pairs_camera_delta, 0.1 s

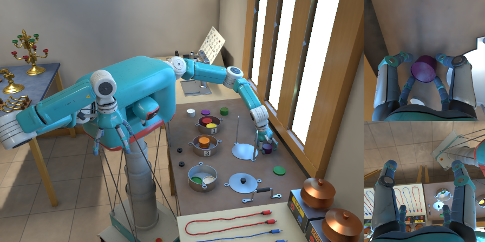R -227 69 1014, 3 84 54, 68 -41 61, 126, tips 0 -73 123, 72 0 123, 0 72 123, -72 0 123. L 432 134 1539, 32 78 54, -58 61 -54, 63, tips 0 38 123, 38 0 123, 0 -38 123, -38 0 123. Base. Camera 1761, -3 -84 -54

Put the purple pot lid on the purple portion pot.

R: position x=+0 y=+0 z=+0 | L: position x=+0 y=-4 z=-3 grip=+1 thumb thumb_x=+0 thumb_y=+0 thumb_z=+0 index index_x=+0 index_y=+0 index_z=+0 middle middle_x=+0 middle_y=+0 middle_z=+0 ring ring_x=+0 ring_y=+0 ring_z=+0 | base forward=+0 left=+0 turn_left=+0.0
